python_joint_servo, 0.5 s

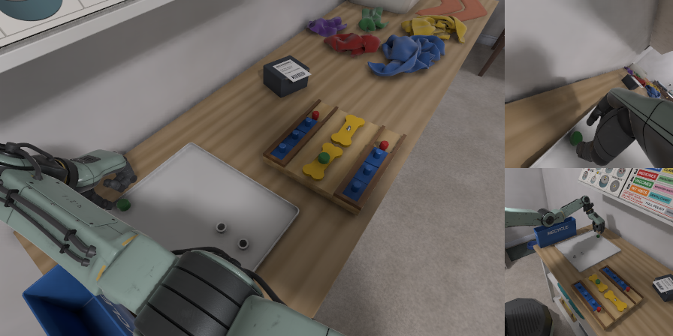R joints -16 61 38 -36 -90 76, 841 103 63, 0 0 -100, 47 -89 0, 22, tips 20 27 149, 20 85 150, 8 52 90, -13 48 80. Torso joints 514. Base. Camera 362 101 573, 47 -42 -78, -69 -72 -3
arm.servo_j([-0.287, 1.057, 0.655, -0.630, -1.566, 1.329])
arm.gripper.move(0.022)
arm.move_thumb(0.020, 0.027, 0.149)
arm.move_index(0.020, 0.085, 0.150)
arm.move_middle(0.008, 0.052, 0.090)
arm.move_ring(-0.013, 0.048, 0.080)
torso.move(0.514)
base.move(0.000, 0.000, 0.000)

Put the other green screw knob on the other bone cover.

arm.servo_j([-0.286, 1.064, 0.530, -0.633, -1.470, 1.398])
arm.move_middle(0.009, 0.052, 0.089)
